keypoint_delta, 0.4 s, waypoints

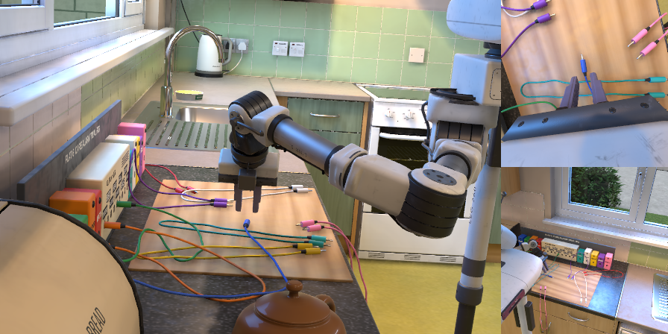R 19 394 1401, 2 89 46, 100 0 -6, 22. Base. Camera 456, 1 22 98, 100 -7 0

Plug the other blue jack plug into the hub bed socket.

R500538526504500501504500498 B500500500
